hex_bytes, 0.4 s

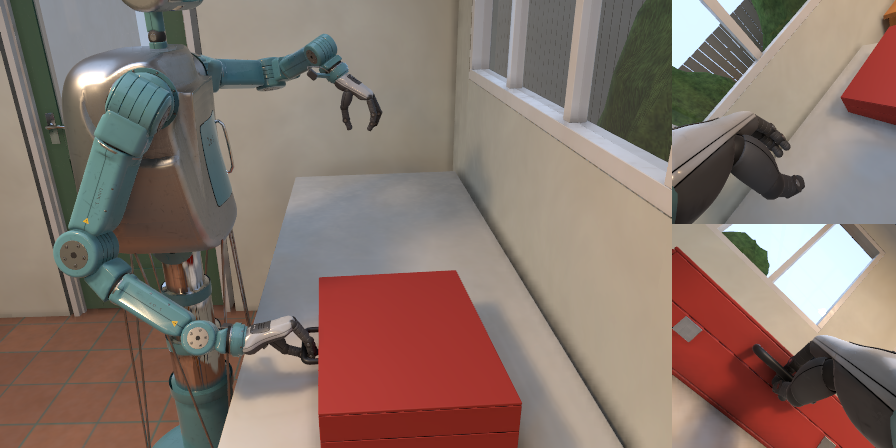R -80 666 935, 71 70 2, 70 -71 2, 0, tips 16 45 122, 21 53 126, 4 40 122. L 50 326 1490, 0 100 0, -97 0 25, 41, tips 15 -19 124, 21 -75 125, 4 -75 125. Base. Camera 749, -2 38 92, 100 5 0

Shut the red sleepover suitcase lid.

8017DB7E5800800800FFF7F27A382280886E828802820809800800800800800800923800800800800800800800800800800800800
